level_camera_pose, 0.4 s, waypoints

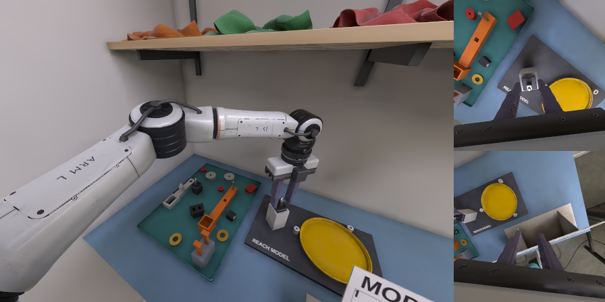R 367 205 65, 0 100 -1, 52 -1 -86, 40. L 174 394 323, 0 100 0, 96 0 27, 42. Base. Camera 528, 0 54 84, 100 0 0
R592551266500600499552499414040 L543598331500600500596500527042 B500500500

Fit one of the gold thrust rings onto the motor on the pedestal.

L540584332500600501596500528054
